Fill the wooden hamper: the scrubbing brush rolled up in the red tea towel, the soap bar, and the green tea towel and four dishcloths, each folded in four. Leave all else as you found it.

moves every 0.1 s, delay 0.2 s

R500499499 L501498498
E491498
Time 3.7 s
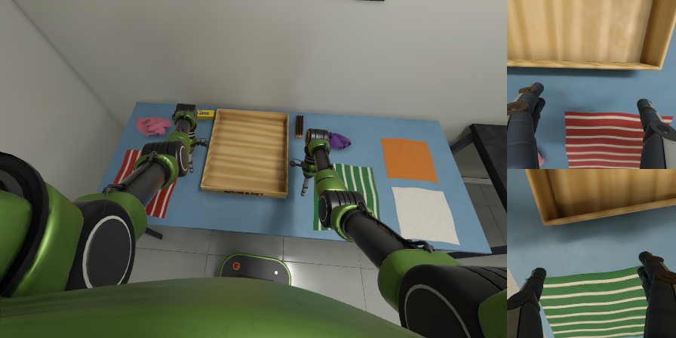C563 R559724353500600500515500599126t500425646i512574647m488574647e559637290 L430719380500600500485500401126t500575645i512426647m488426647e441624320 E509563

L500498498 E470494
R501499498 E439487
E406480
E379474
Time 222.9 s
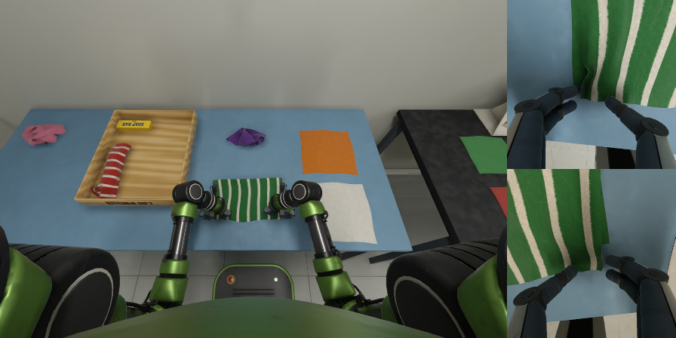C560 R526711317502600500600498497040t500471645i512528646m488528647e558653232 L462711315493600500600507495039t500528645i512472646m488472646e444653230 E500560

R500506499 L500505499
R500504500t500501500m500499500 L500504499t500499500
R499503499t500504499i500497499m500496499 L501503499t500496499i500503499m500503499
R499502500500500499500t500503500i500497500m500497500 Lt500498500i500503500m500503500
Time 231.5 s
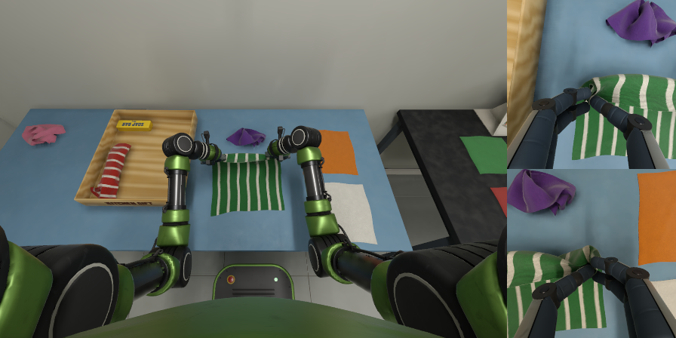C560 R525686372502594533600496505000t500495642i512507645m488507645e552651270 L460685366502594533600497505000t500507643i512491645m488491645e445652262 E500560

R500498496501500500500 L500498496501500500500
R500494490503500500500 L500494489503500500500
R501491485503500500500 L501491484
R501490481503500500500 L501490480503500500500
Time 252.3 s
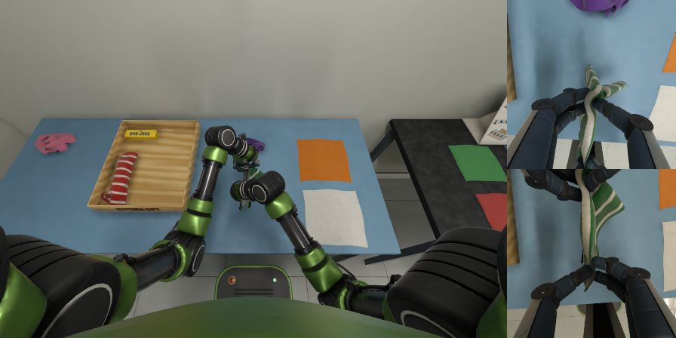C560 R493683327501595531600498501000t500493643i512509645m488508645e557655242 L493684357501599510600499501000t500508643i512491645m488491645e452651270 E500560

R500490499 L500490499
hold
hold
hold
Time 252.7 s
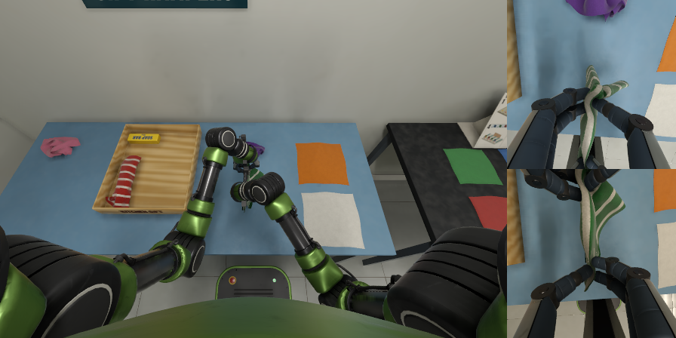C560 R493685327501595531600498501000t500493643i512509645m488508645e558654242 L493685357501599510600499501000t500508643i512491645m488491645e452650270 E500560

hold
hold
hold
hold
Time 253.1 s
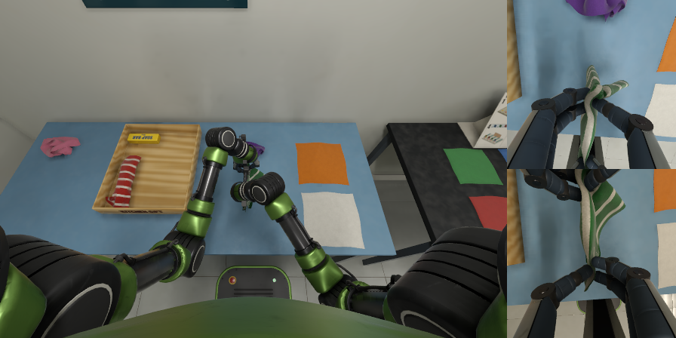C560 R493685327501595531600498501000t500493643i512509645m488508645e558654242 L493685357501599510600499501000t500508643i512491645m488491645e452650270 E500560

hold
hold
hold
B500501500
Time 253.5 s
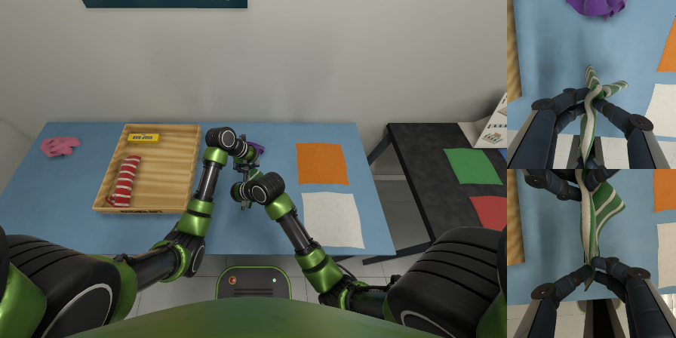C560 R493685327501595531600498501000t500493643i512509645m488508645e558654242 L493685357501599510600499501000t500508643i512491645m488491645e452650270 E500560

B501507500
B503516500
B505525499
B506533499
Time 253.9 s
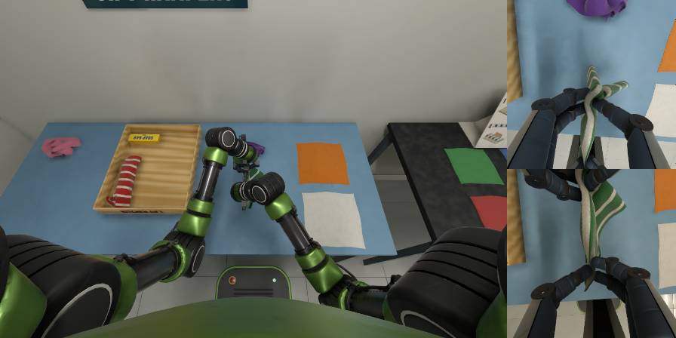C560 R492685327501595531600499501000t500493643i512509645m488508645e557654242 L492685357500599510600500501000t500508643i512491645m488491645e451650270 E500560

B507541499
B508547499
B509553499
B510557499
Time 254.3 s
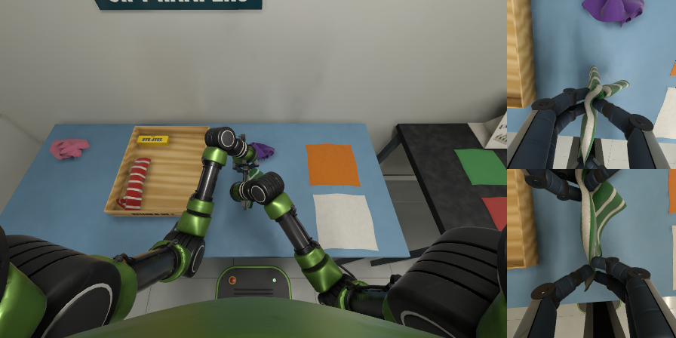C560 R492685327501595531600498501000t500493643i512509645m488508645e559654242 L492685357500600510600499501000t500508643i512491645m488491645e454650270 E500560

B511561499
B511563499
B512565499
B512565499
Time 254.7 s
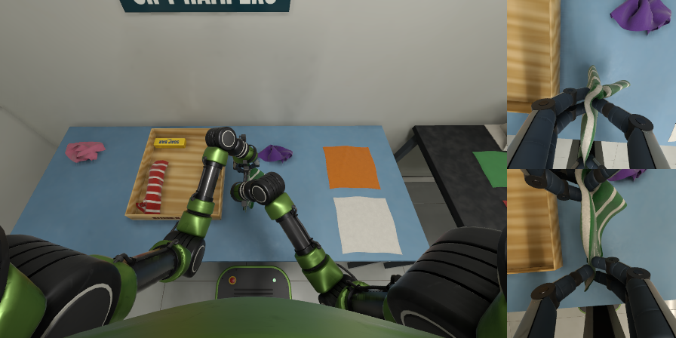C560 R493685327501595531600499501000t500493643i512509645m488508645e561654241 L493685357500599510600500501000t500508643i512491645m488491645e455650270 E500560

B511564499
B510561499
B510557499
B510552499
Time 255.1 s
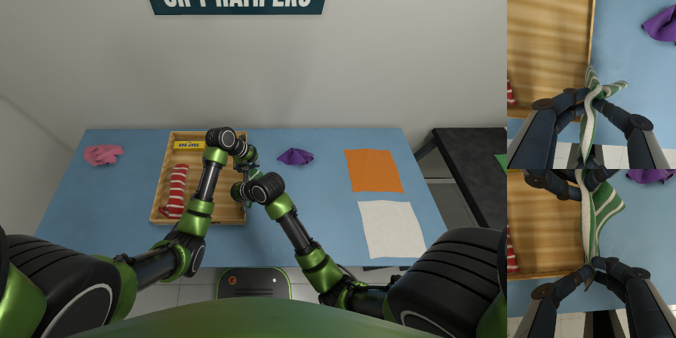C560 R493685327502595531600498501000t500493643i512509645m488508645e562654241 L493685357501600510600499501000t500508643i512491645m488491645e456650269 E500560

B509547499
B507540499
B505533499
B504525499
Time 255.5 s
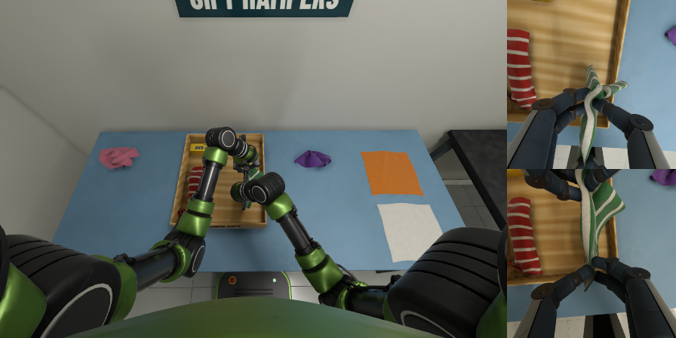C560 R493685327502595531600498501000t500493643i512509645m488508645e561654241 L493685357501599510600499501000t500508643i512491645m488491645e455650270 E500560

B503516500
B502507500
hold
hold
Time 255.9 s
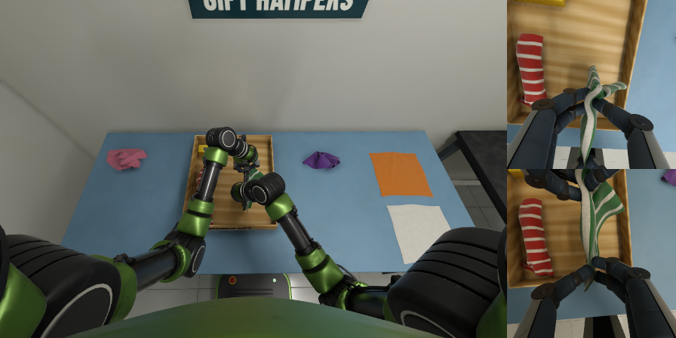C560 R494685327502595531600498501000t500493643i512509645m488508645e560654241 L494685357501599510600499501000t500508643i512491645m488491645e454650270 E500560

hold
L499499499
hold
hold
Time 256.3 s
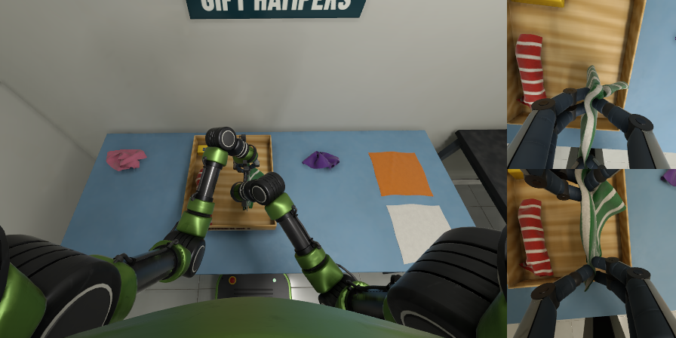C560 R493685327501595531600499501000t500493643i512509645m488508645e557654242 L492685357500599510600500501000t500508643i512491645m488491645e451650270 E500560

hold
R501499499
hold
hold
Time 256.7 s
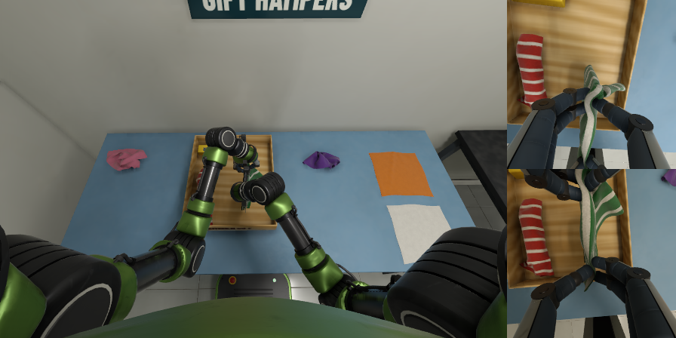C560 R493685327501595531600498501000t500493643i512509645m488508645e558654242 L493685357501599510600499501000t500508643i512491645m488491645e453650270 E500560

hold
hold
hold
hold
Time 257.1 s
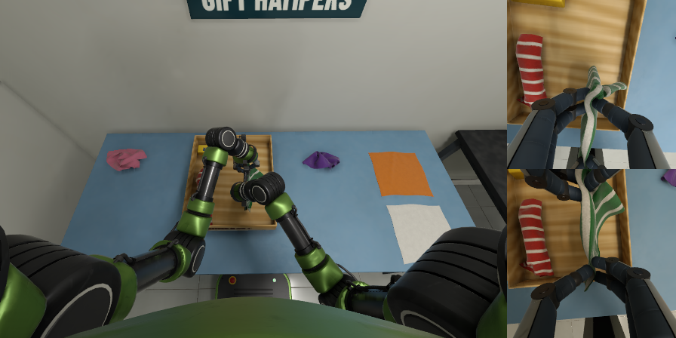C560 R493685327501595531600498501000t500493643i512509645m488508645e558654242 L493685357501599510600499501000t500508643i512491645m488491645e452650270 E500560

hold
hold
hold
hold
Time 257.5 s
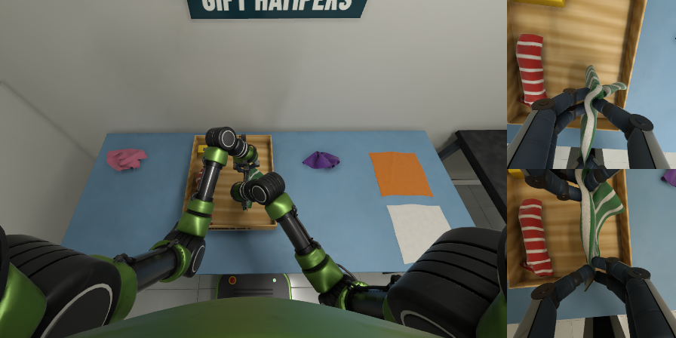C560 R493685327501595531600498501000t500493643i512509645m488508645e558654242 L493685357501599510600499501000t500508643i512491645m488491645e452650270 E500560

hold
hold
hold
R503507496 L502507496
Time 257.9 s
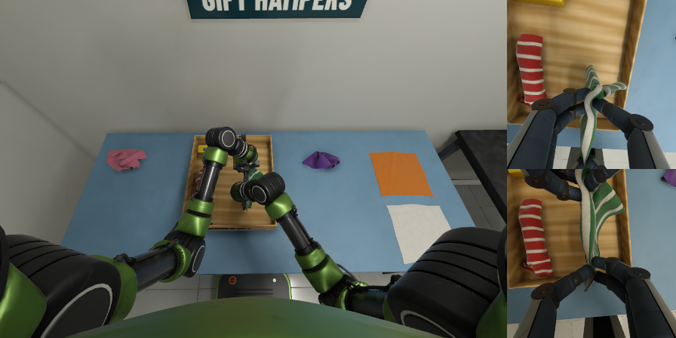C560 R493685327501595531600498501000t500493643i512509645m488508645e558654242 L493685357501599510600499501000t500508643i512491645m488491645e452650270 E500560

R505515493 L504515493
R506520491500499500500 L505520491500499500500
R506520490 L505520491
R505520491 L503520492
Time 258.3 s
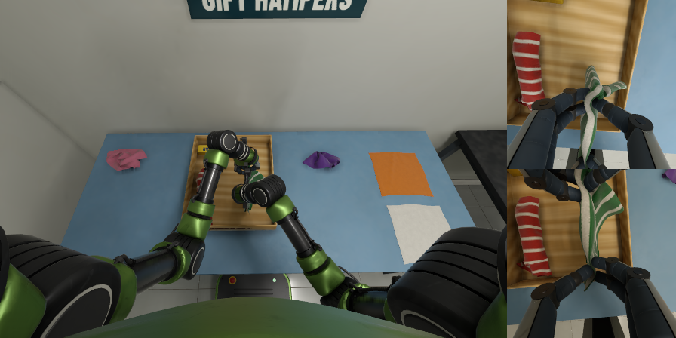C560 R494688326501595531600498501000t500493643i512508645m488508645e559654240 L494688355501600510600499501000t500508643i512491645m488491645e452651269 E500560

R503520492 L502519493
R502519494500499500500 L502518494
R501518495 L501518494500499500500
R501516495 L500517495
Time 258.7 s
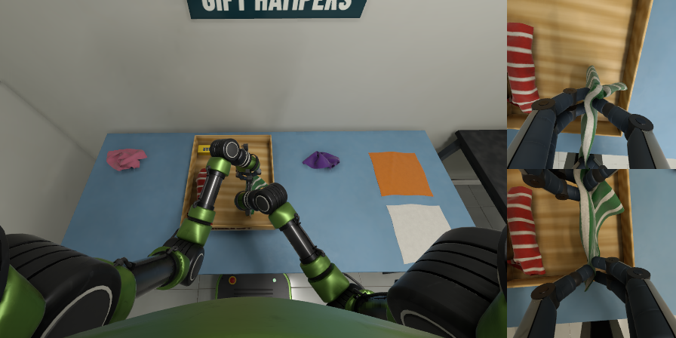C560 R495696324501595531600498502000t500493643i512508645m488508645e561654237 L495696353500600510600499502000t500508643i512491645m488491645e452651266 E500560

R500516495 L500516496
R498515497500499499500 L498515497501499498500
R495514498500499498500 L496514498501499497500
R491513499501500497500 L492513499501500496500
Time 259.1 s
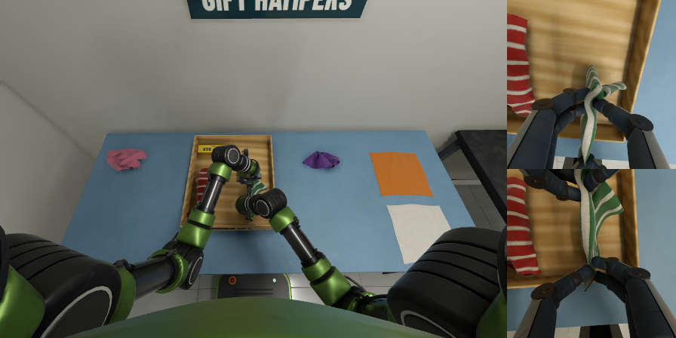C560 R496702322501595531600498502000t500493643i512508645m488508645e562653235 L495702352500600510600499503000t500508643i512491645m488491645e451652264 E500560

R489513499501500496500 L489513500500500497500
R487513499500500496500 L487512500500500496500
R486512499500500496500 L486513499500500496500
R486513499500500496500 L485513499500500496500
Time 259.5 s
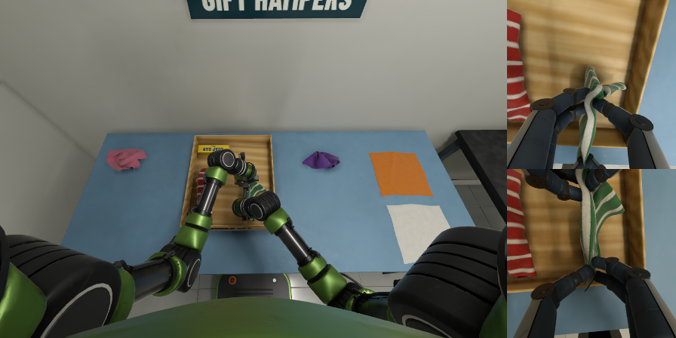C560 R493708322505595531600494503000t500493643i512508645m488508645e562654237 L492707352505599510600495503000t500508643i512491645m488491645e450652262 E500560

R485514498500500495500 L485514499500500495500
R484514498500500495500 L485515499500500495500
R484515498500500495500 L484515499501500495500
R483515499500500495500 L483515498501500495500
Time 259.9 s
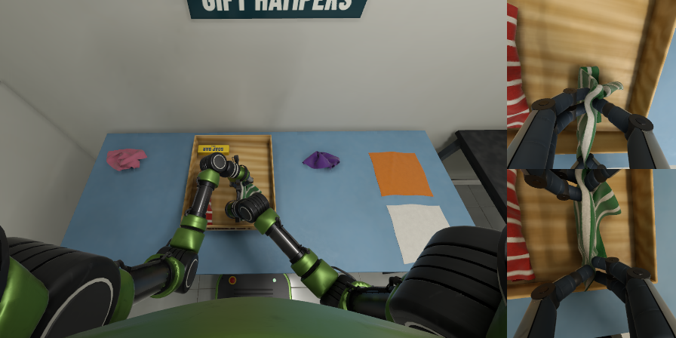C560 R488713322511595531599488503000t500493643i512508645m488508645e559654242 L487712352511599510599489503000t500508643i512491645m488491645e448653261 E500560

R483515499500500495500 L482515498500500495500
R483514499500500495500 L483515499500500495500
R483514498500500495500 L483514499500500495500m500506498
R483514498500500495500 L484514499500500495500
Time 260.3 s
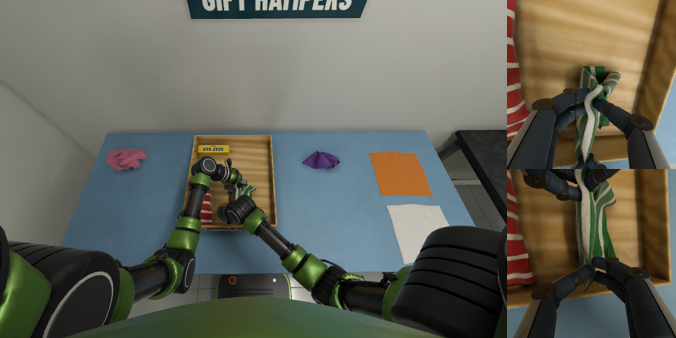C560 R482718322517594531598481503000t500493643i512508645m488508645e554654247 L481718351517598510598483503000t500508643i512491645m488491645e447653260 E500560

R483513499501499495500 L484513499500500495500
R483512499501499496500 L484513499500500495500
R484512498500500496500 L484513499501500495500
R485512498500500496500 L484512499501500495500
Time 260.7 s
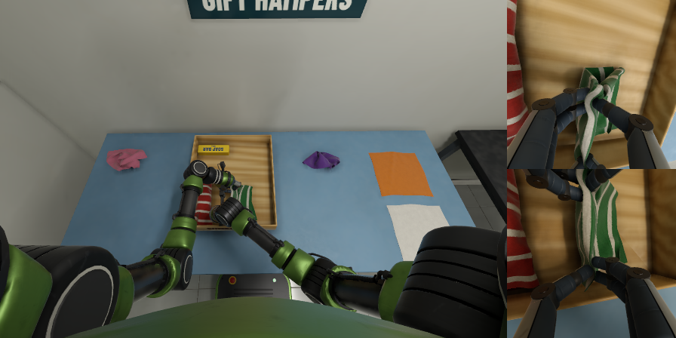C560 R476724322523592531597475503000t500493643i512508645m488508645e547653251 L475724351524597510597476503000t500508643i512491645m488491645e445653261 E500560

R485512499500500495500 L484512499500500496500
R485512499500500495500 L485511499500500496500
R485511499500500496500 L486511499500500496500
R486510499500500496500 L486510499500500496500
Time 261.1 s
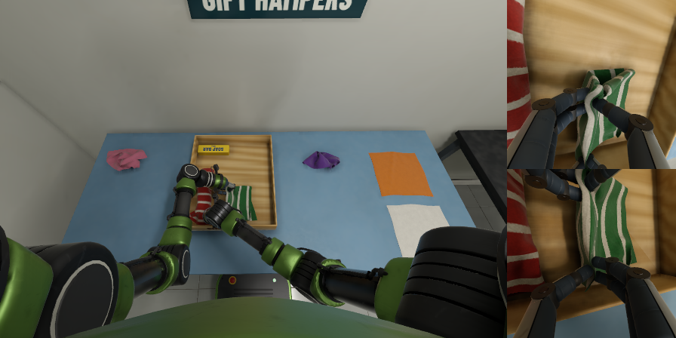C560 R470728322529590531595469503000t500493643i512509645m488508645e541652256 L469728351529595511595470503000t500508643i512491645m488491645e444652263 E500560

R487509498500500496500 L487509499500500496500
R488508499500500496500 L488508499500500496500
R488508498500500496500 L488508499500500496500
R488507499500500496500 L488508499500500496500
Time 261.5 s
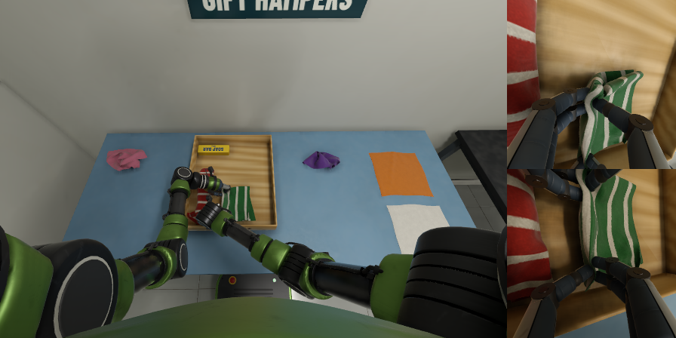C560 R465732322534589531593463503000t500493643i512509645m488508645e533650260 L464732351535593510594465503000t500508643i512491645m488491645e442651266 E500560

R488507499500500497500 L488508499500500496500
R489507499500500497500 L489507499500500496500
R490506498500500497500 L490505499500500497500
R493503498500500498500 L494503499500500498500
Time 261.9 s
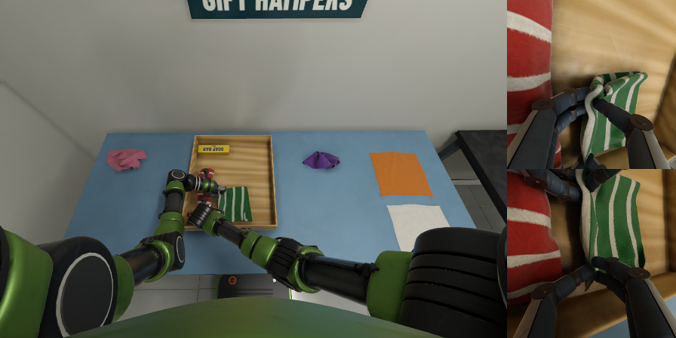C560 R461735322538587531591459503000t500493643i512509645m488508645e525647263 L460735351540591510591460503000t500508643i512491645m488491645e440650270 E500560

hold
Lt500492497m500506498
R501499500500500500500
Li500506498
